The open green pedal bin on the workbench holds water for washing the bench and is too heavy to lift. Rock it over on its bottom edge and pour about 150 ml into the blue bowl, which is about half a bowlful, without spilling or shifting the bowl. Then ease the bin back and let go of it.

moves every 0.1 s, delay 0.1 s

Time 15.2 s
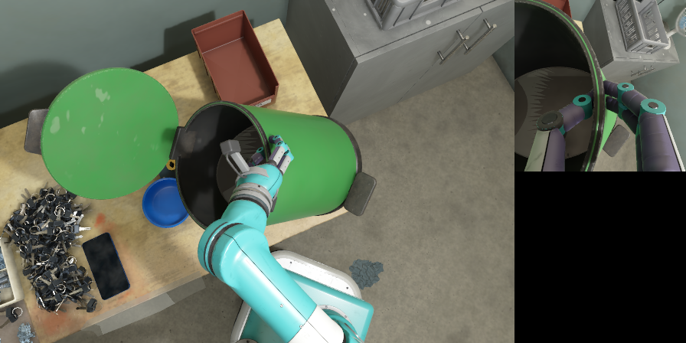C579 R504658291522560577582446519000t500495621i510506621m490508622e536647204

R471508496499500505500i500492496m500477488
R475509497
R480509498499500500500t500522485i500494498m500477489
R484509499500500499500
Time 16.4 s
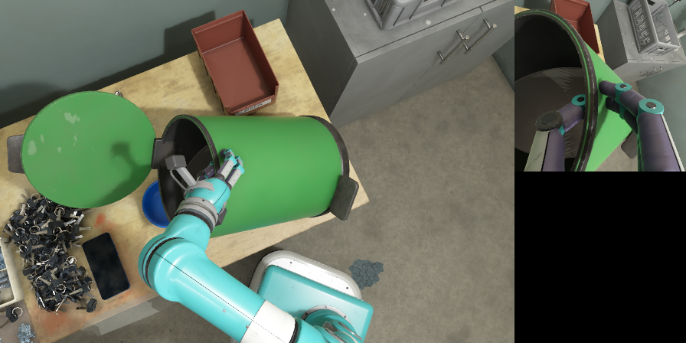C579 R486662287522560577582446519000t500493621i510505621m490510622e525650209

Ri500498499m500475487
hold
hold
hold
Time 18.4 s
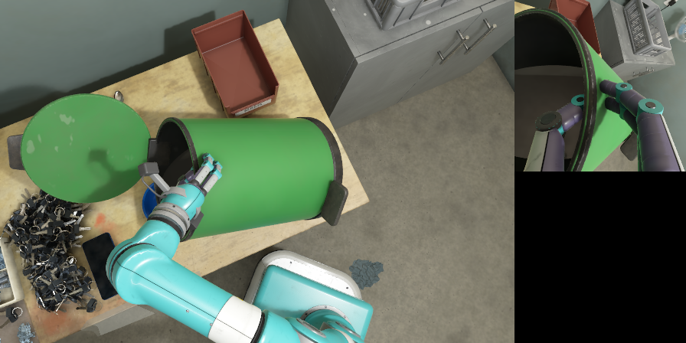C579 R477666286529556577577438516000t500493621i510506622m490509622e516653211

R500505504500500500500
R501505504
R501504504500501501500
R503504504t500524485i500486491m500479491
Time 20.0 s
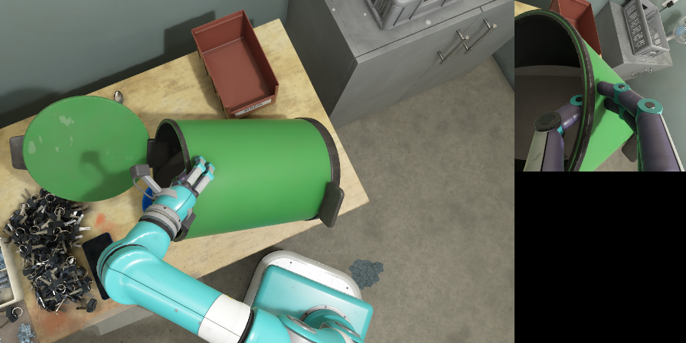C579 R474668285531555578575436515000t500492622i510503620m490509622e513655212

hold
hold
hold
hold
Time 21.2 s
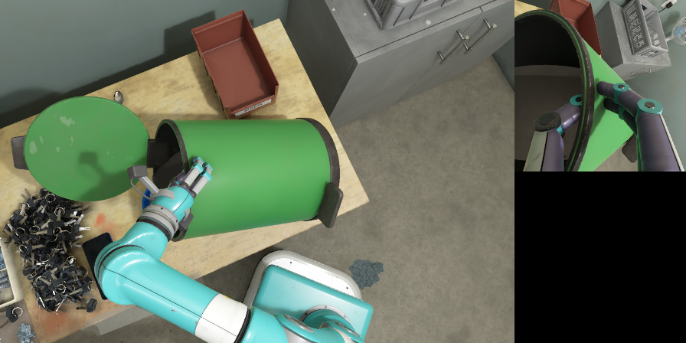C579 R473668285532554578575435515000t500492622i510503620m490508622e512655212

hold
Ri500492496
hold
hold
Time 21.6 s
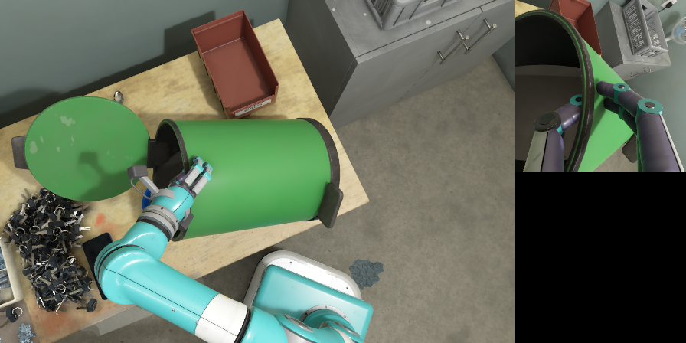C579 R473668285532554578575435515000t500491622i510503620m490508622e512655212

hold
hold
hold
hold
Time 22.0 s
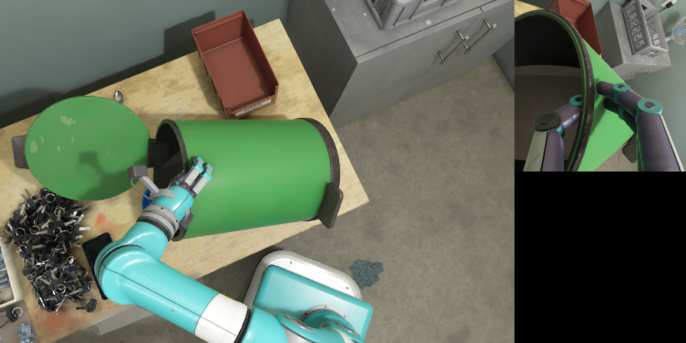C579 R473668285532554578575435515000t500491622i510503620m490508622e512655212

hold
hold
hold
hold
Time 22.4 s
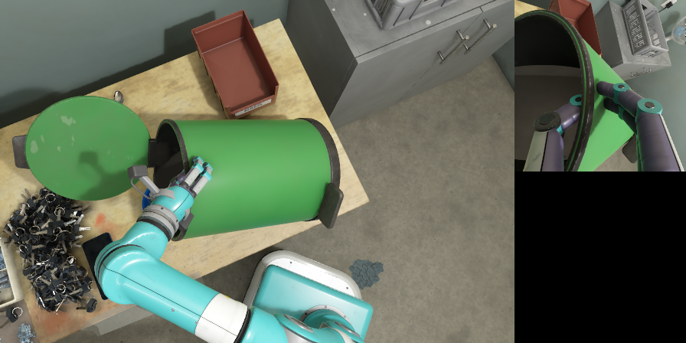C579 R473668285532555578575435515000t500491622i510503620m490508622e512655212

hold
Ri500493496m500479490
hold
hold
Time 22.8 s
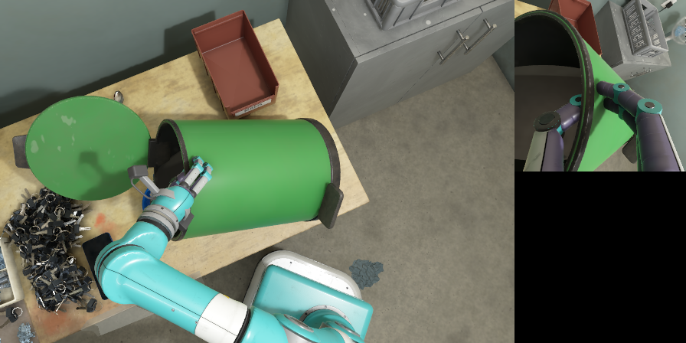C579 R473668285532555578575435515000t500491622i510503620m490508622e512655212

hold
hold
R507499503
R509498504499500502500
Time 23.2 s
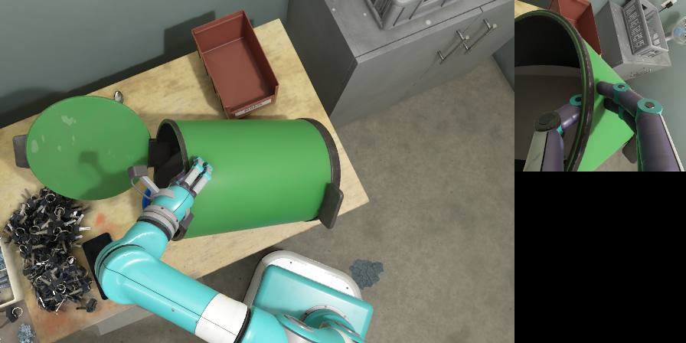C579 R473668285532555578575435515000t500491622i510503620m490508622e512655212

R512496505499500504500
R516494506499500505500t500526483i500494497
R521492506499500506500
R526490507499500508500
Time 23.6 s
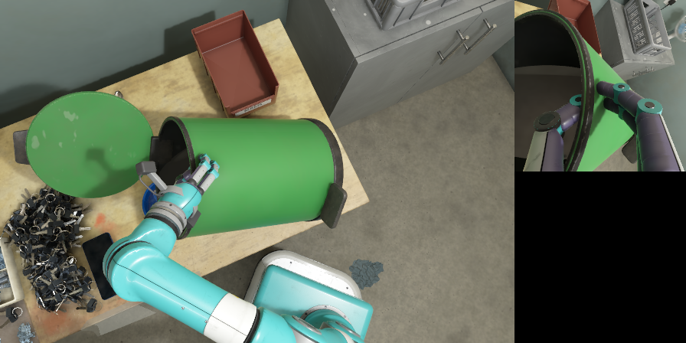C579 R477667286530557577577438516000t500491622i510503620m490508622e515654212

R530489508498499510500
R534489509498499510500
R537489509498500509500
R539490509499500505500
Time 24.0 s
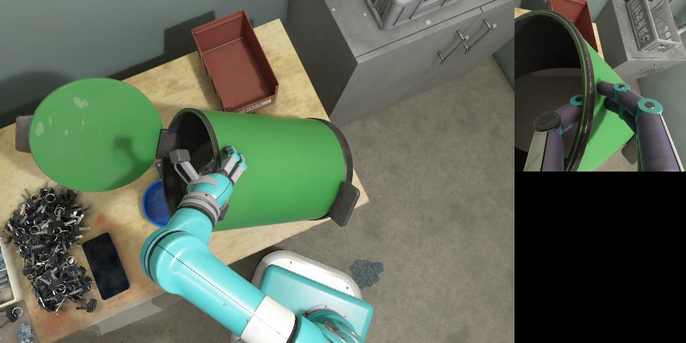C579 R489662289522562576584448517000t500492622i510503621m490509622e525650209

R539492509500499500500
R538494508501499495500
R535495508502499491500t500524484i500490495m500478489
R531497507503499489500
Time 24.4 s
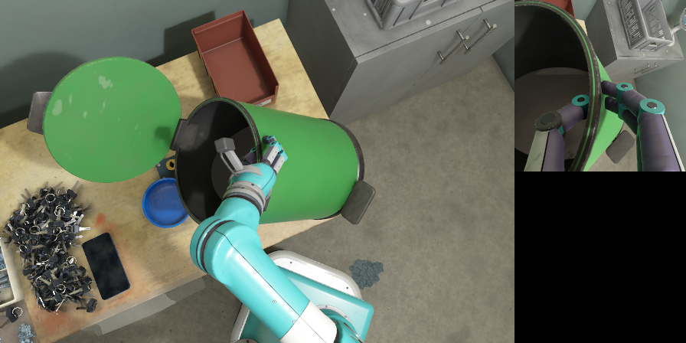C579 R505659292524561576582446518000t500494621i510506621m490508622e534647205

R528499506503499488500t500522486i500487494
R527500505503500487500
R526501506503500486500i500484492
R526502506503499486500
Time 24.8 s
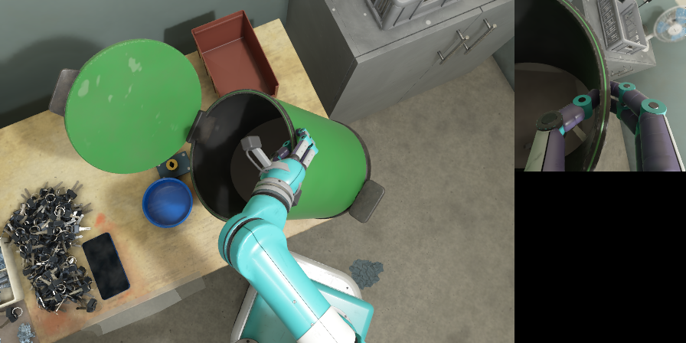C579 R519658295533552579571431515000t500495620i510509622m490507622e539646201

R527503506503499487500t500520487i500481491
R529504506502500488500
R530505507502500489500i500478489m500481490
R530506508502499491500
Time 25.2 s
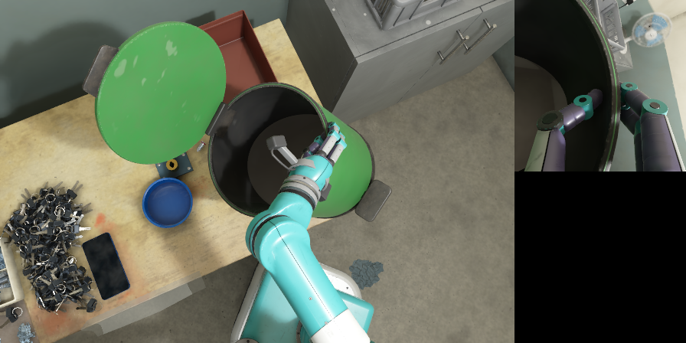C579 R532660298542542581558419513000t500496620i510511624m490506622e542646197

R529507508t500519488i500476486m500482490
R524506511500495499500
R518505513499492501500t500518488i500473484
R511504514499490502500
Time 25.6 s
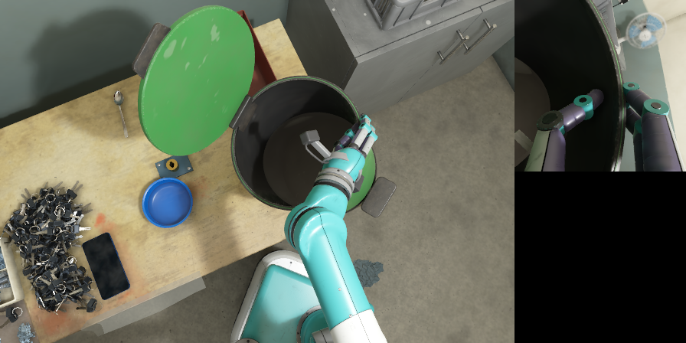C579 R546663303540540583554417514000t500496620i510514625m490505623e544646194

R505502514499488502500t500518489i500474485
R501501513499488501500i500473484
R499501512500489501500t500517490i500471483
R496500511500490500500
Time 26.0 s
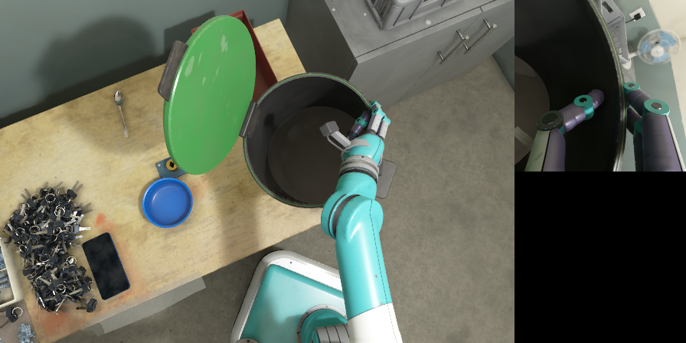C579 R550666310524544587555420525000t500496620i510514624m490506623e544646195

R496499509500491500500t500519487i500478488
R496498507500491500500
R496497507500491500500
R495497507500491500500
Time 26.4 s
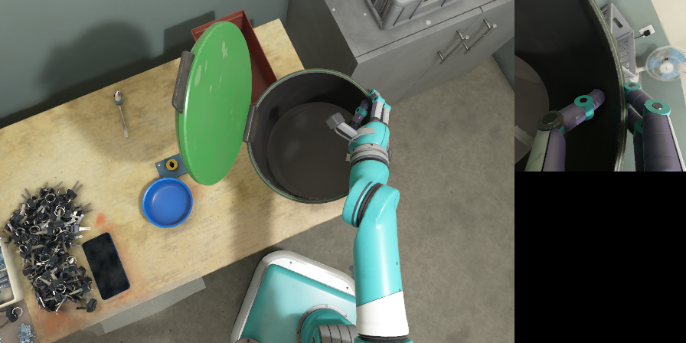C579 R550667315512546588554422533000t500497619i510514625m490506623e543646199

R494496507501492500500
R494496507501492500500
R493496507501491500500
R493496507501491500500
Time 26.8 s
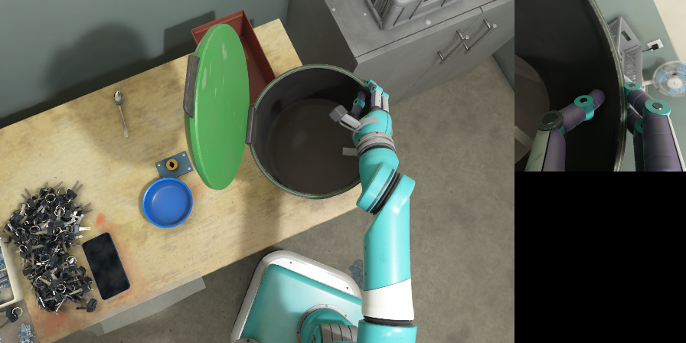C579 R549669320501547588551424540000t500497619i510515625m490506623e544647203

R491495507501490500500
R489495508501489500500
R487495509501487500500
R484496509501486500500
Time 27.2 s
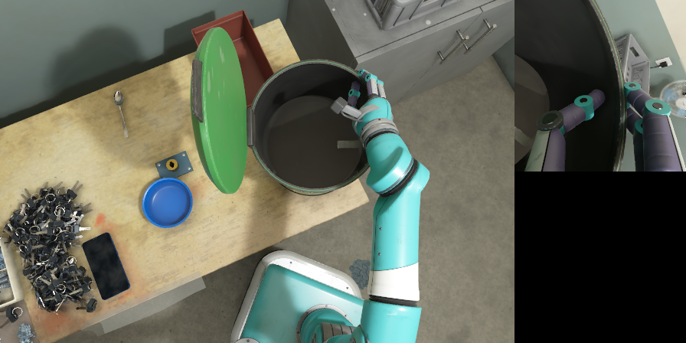C579 R546670326487549586546426549000t500497619i510515625m490506623e545648210

R480496507500486501500
R477498503499486501500
R478500498499487502500
R488501488498495502500
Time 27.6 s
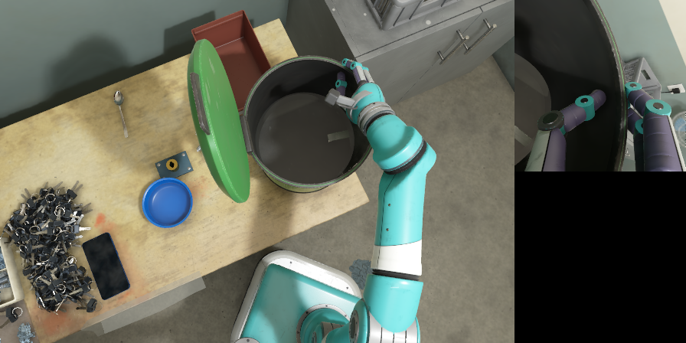C579 R539672331470551581538429559000t500498619i510516625m490507623e547650219

R500501478498505502500
R508500472499510502500
R511497473500512502500
R511497476500512501500
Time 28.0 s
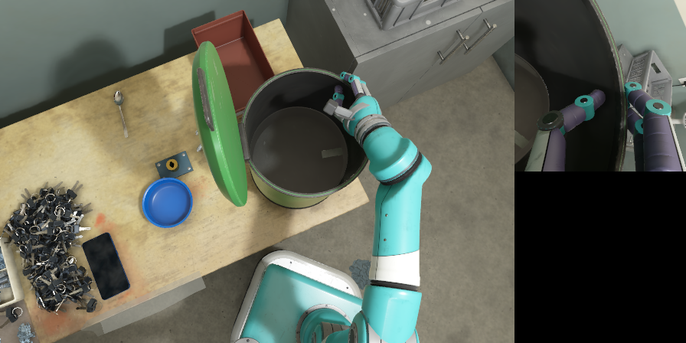C579 R541676325475554580545433559000t500497619i510515625m490506623e546649214

R510497479500511501500
R509498482500509502500
R506498486500506501500
R503497491500503500500
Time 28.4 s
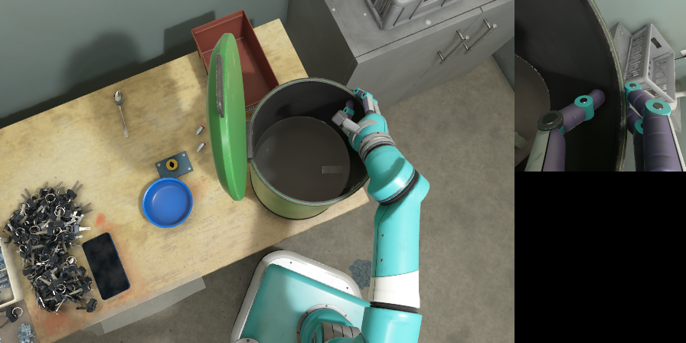C579 R546678319486556582556437553000t500497619i510515625m490506623e545647207

R502498493501501501500
R502499495
hold
Rt500517489i500476488
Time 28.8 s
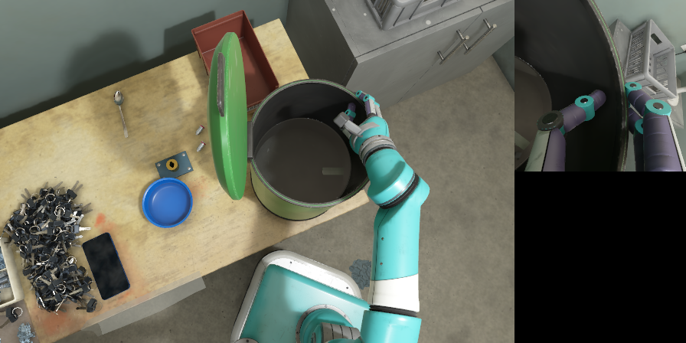C579 R547679318486556582558438552000t500498618i510515625m490507623e545647206

hold
R501498496
hold
R501498497500500500500
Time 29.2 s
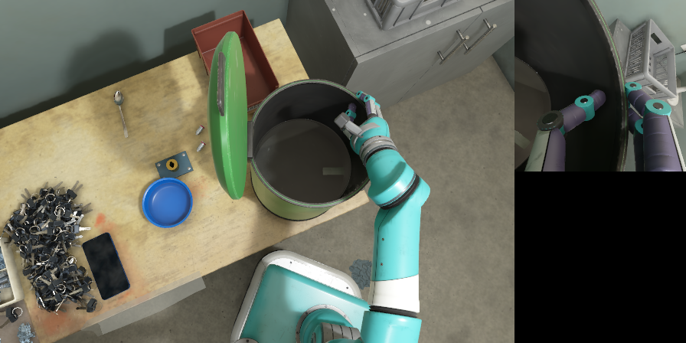C579 R547679318486556582558438552000t500498618i510515625m490507623e545647206

R500498497497500503500
R500498497494500506500t500513493i500481492m500485492
R500498497495499505500t500504498i500494498m500495498
Rt500499500i500502500m500501500
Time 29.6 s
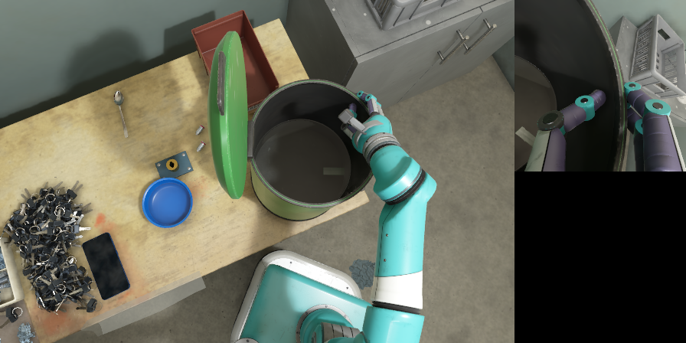C579 R547678318483560578562445556000t500498619i510514624m490507623e545647208

R500499497t500498500i500503500m500502500
Rt500497500i500503500m500502500
Rt500496500i500504499m500503499
Rt500487502i500507499m500512499
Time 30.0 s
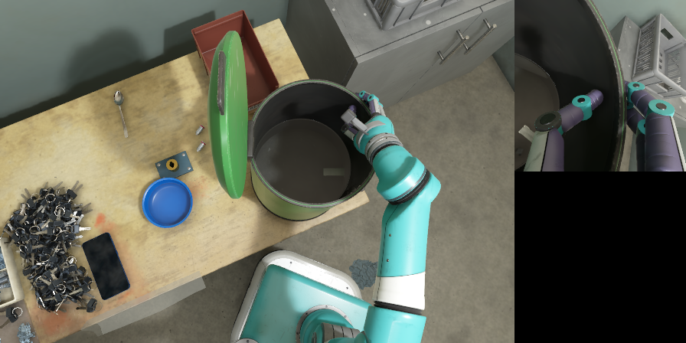C579 R547678317482560578562445557005t500495619i510519625m490511624e546647208

Rt500487502i500507498m500513498
Rt500489502i500502499m500508499
Rt500493501i500497499
R500499500t500492501i500501500m500504501
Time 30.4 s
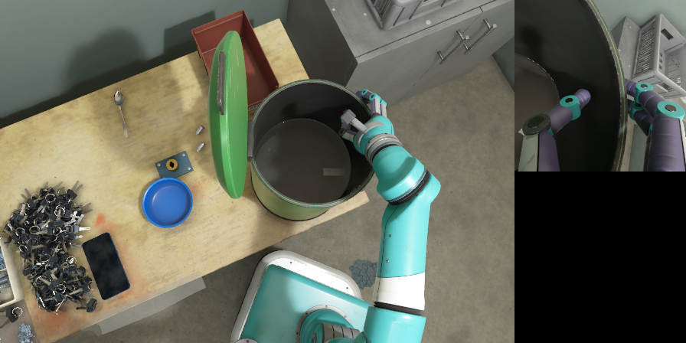C579 R547678317482560578562445557026t500482621i510524623m490521622e546647208

R500497500t500485501i500510500m500512501
R500492500t500479501i500519500m500520501
R499482499t500474500i500525500m500525500
R498472497t500472500i500527500m500526500
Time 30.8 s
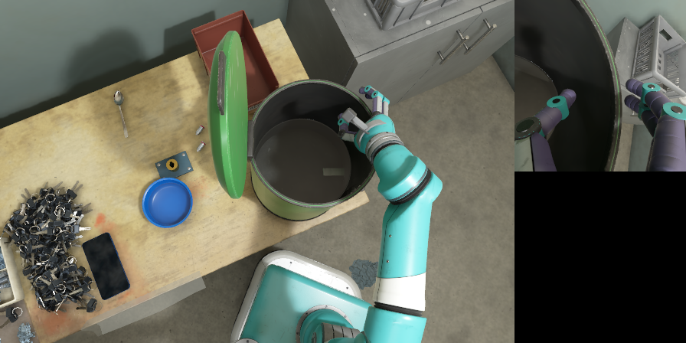C579 R547676317482560578562445557056t500465623i510535624m490535624e546647208

R497466493t500475499i500520500m500520500
R496463489i500512500m500512500
R493465483t500493499i500508499m500508499
R491468479
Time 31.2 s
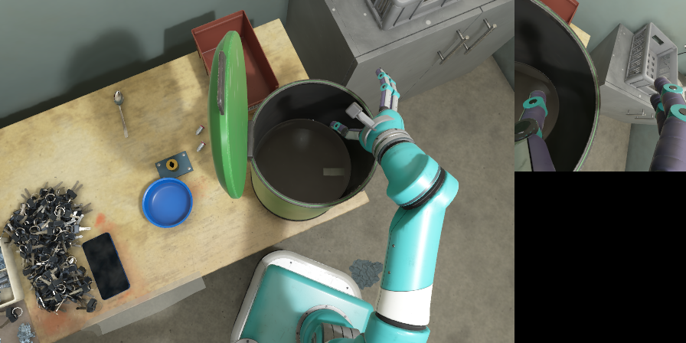C579 R545661313482560578562445557106t500437622i510559624m490559624e545647207

R490474476m500503499
R490481477
R493488483
R496494490
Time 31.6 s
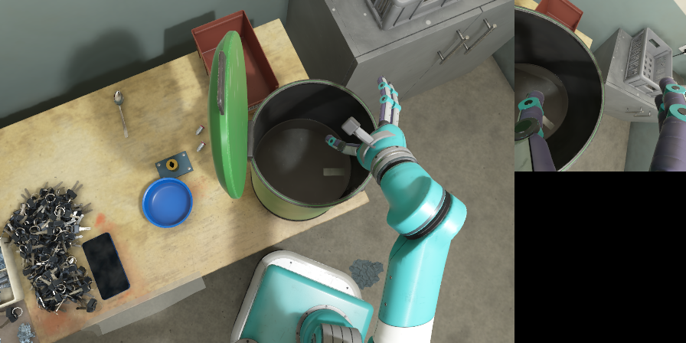C579 R541651303482560578562445556106t500436622i510563623m490562623e544646201

Rt500501500
hold
hold
hold
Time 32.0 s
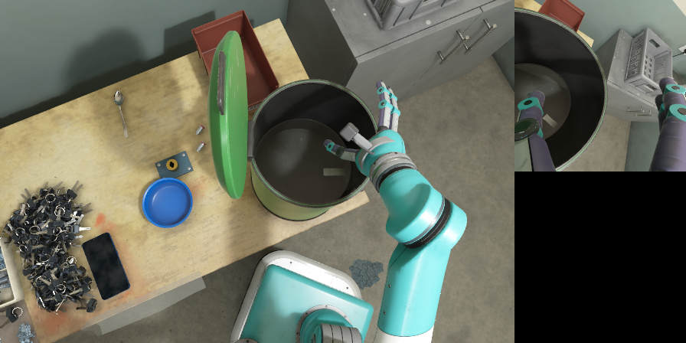C579 R541650301482560578562445557106t500437622i510563623m490563623e544646199

R500497501500500501500t500509500i500491500m500491500
R501496504499500501500t500513500i500488500m500488500
R505501512498499502500t500512500i500489500m500489500
R509508521497498504500t500509500i500489500m500489500
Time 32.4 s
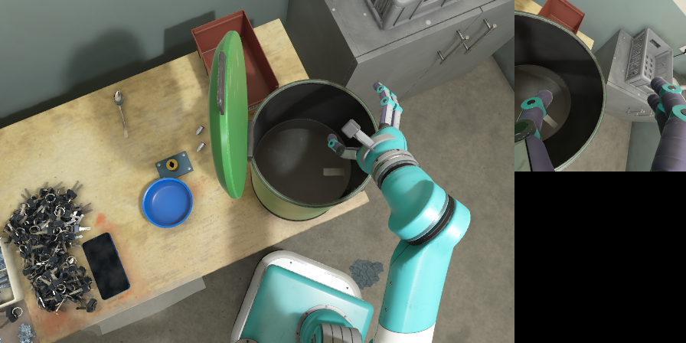C579 R541649303481561577562447557092t500447622i510553624m490553623e544646201

R511518525497499504500t500506500i500489500m500489500
R510525524497499504500t500505500i500489500m500489500
R509527520497499503500t500505500i500489500m500489500
R508525517497499503500t500506500i500489500m500489500
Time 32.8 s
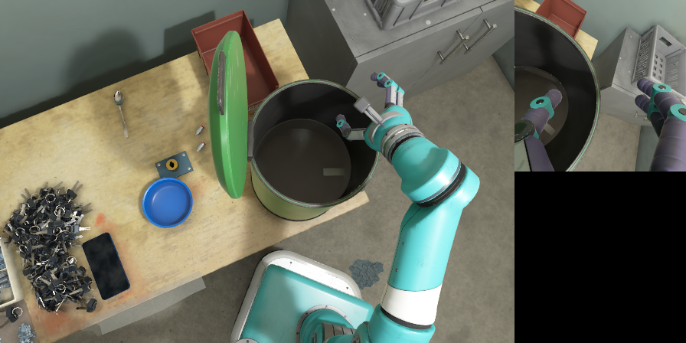C579 R545657313476564573564453561072t500455622i510541623m490541623e546648211

R505518511t500507500i500491500m500495500
R502510506t500508500i500495500m500495500
R500504502500500500500t500509500i500497500m500496500
Rt500501500i500499500m500499500
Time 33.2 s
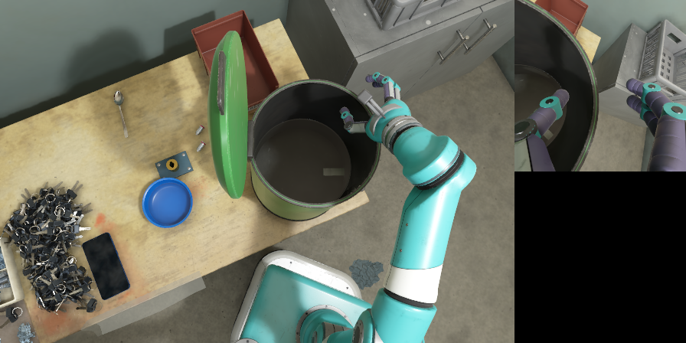C579 R547664317474565572564456563055t500463623i510531624m490533623e548649215

Rt500505499i500493499m500492499
Rt500503500i500499500m500499500
Rt500507499i500495499m500495499
R501505500t500503500i500501500m500501500
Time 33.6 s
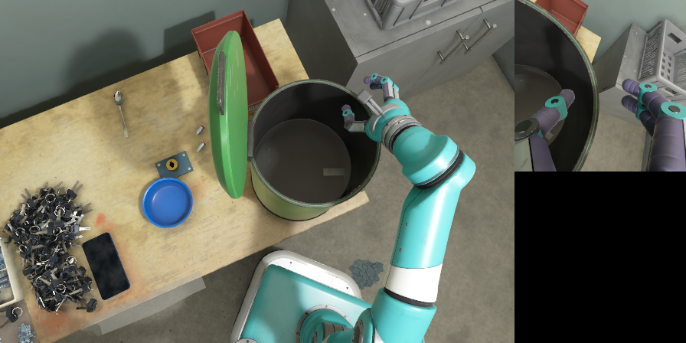C579 R547664317474565572564456563046t500468622i510528623m490528623e548649216

R501512500t500505499i500495499m500495499
R501519500t500513497i500489498m500489498
R501524501t500505500i500496500m500496500
R502524502
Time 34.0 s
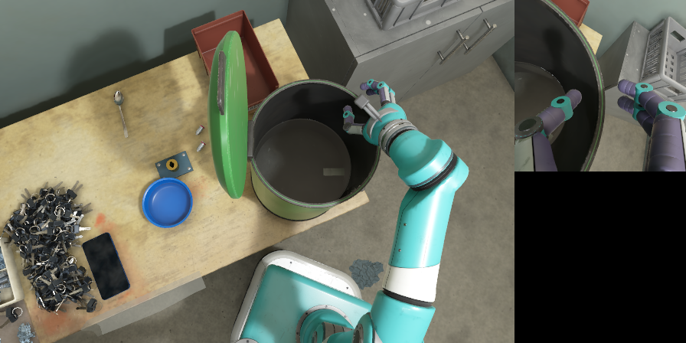C579 R547670317474564572564456563030t500477621i510521622m490522622e548649214

R502521502t500505500i500496500m500496500
R502515501t500501501i500498501m500498501
R501508501t500505499i500496499m500496499
Rt500514495i500489497m500489497
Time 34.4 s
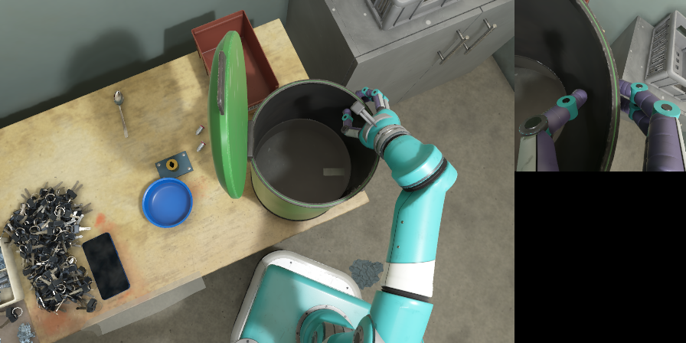C579 R548678318474565572564456563026t500479622i510519623m490520623e548648213

R500501500t500500501i500501501m500500501
Rt500499502i500499501m500500501
Rt500499503i500504502m500499502
Rt500503501
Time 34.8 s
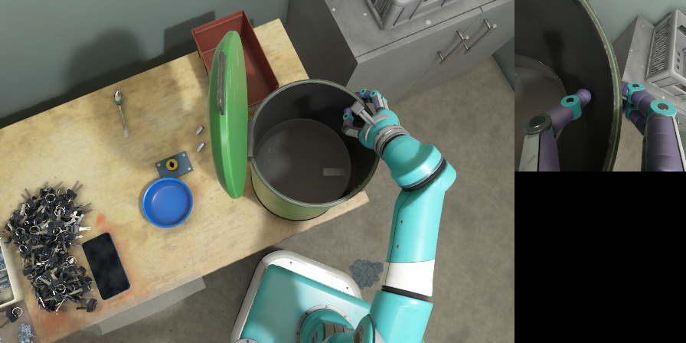C579 R548679318474565572564456563019t500483622i510516623m490517623e548648213

Rt500505500m500496500
Rt500505500m500495500
Rt500505500m500495500
Rt500505500m500495500
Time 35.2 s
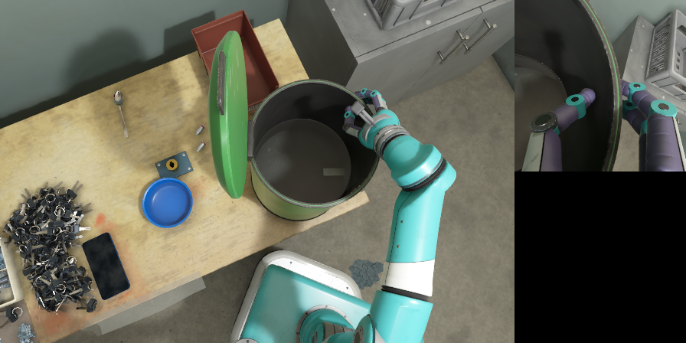C579 R548679318474565572564456563012t500488622i510518623m490512623e548648213

Rt500505500m500495500
Rt500505500m500495500
Rt500501500m500495500
Rt500505497i500495498m500496498
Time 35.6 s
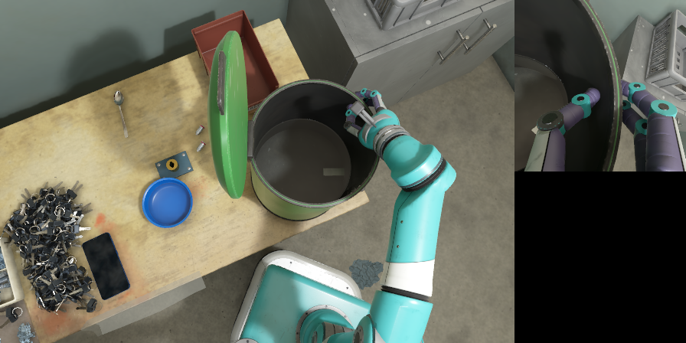C579 R548679318474565572564456563006t500493623i510518623m490507624e548648213

Rt500515492i500487496m500489494
Rt500523485i500481492m500483490
Rt500523484i500483493m500481489
Rt500523485i500484493m500481489
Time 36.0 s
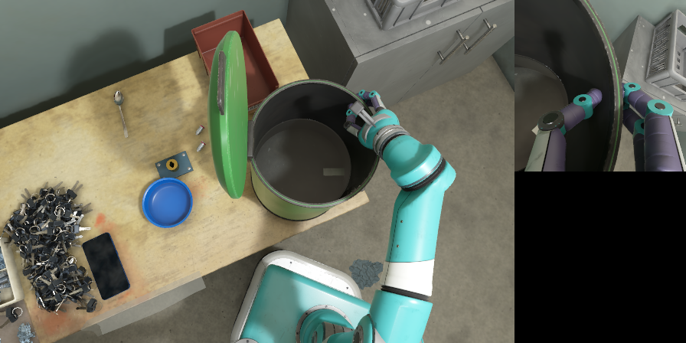C579 R548679318474565572564456563000t500495621i510512622m490506623e548648213

hold
hold
R501499501t500522486i500484493
R503498502500499500500
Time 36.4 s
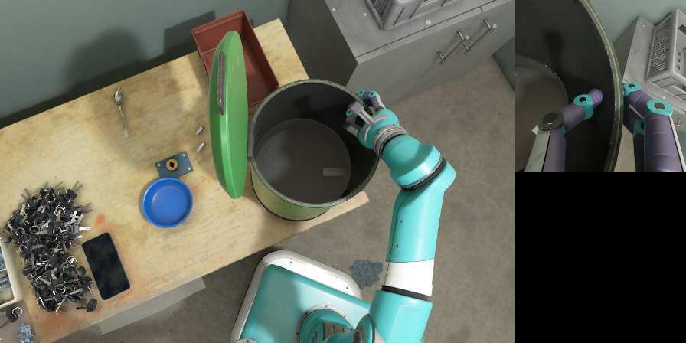C579 R548679318474565572564456563000t500496621i510512622m490505623e548648213

R506498506501499500500
R509497511502499499500
R514496517503499497500t500524485i500487494m500484491
R518496522505499495500t500526484i500487494m500484491
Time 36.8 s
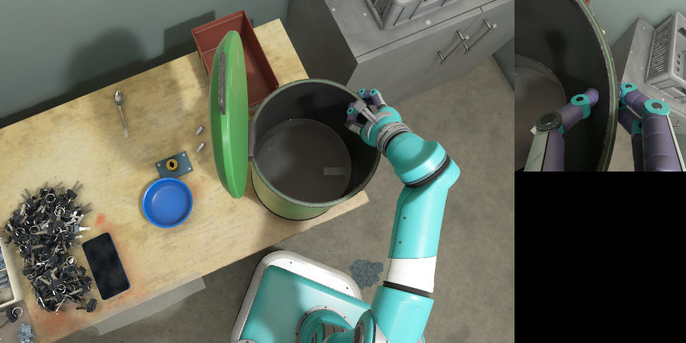C579 R549678320473564571563456564000t500491622i510509621m490502621e548649216

R520496523508499493500
R520497523510499492500
R520497523510499492500
R520498525508499493500
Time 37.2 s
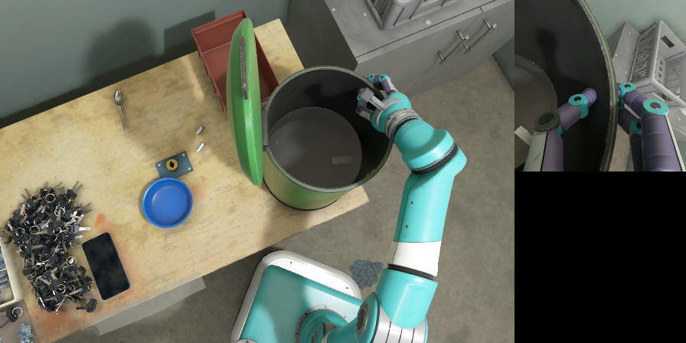C579 R555678328476560577557444561001t500489623i510509622m490500621e550651221

R521498526506499495500
R521498526504499497500
R520498525503499498500
R517499523
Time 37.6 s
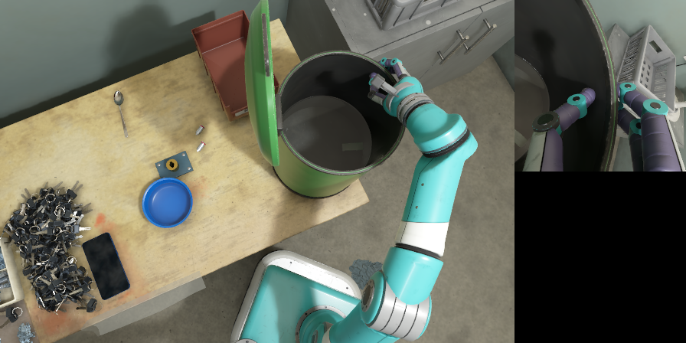C579 R561678336476557578552439560002t500488623i510509622m490499621e554655229

R514499518503500498500
R511498514
R508498509
R506498506t500530482i500485492
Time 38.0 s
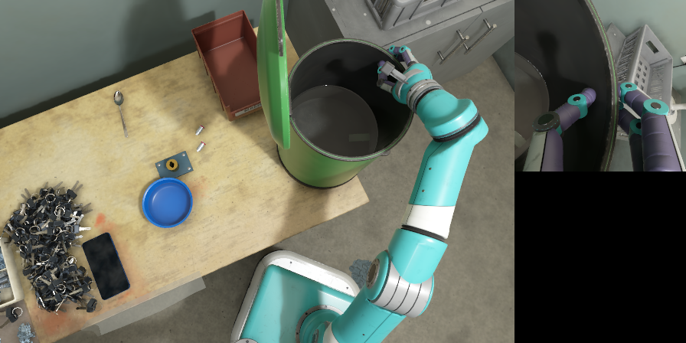C579 R565678342476557579551439560002t500489623i510510622m490500621e557660236

hold
hold
R504498503502502499500
R502497502502503499500
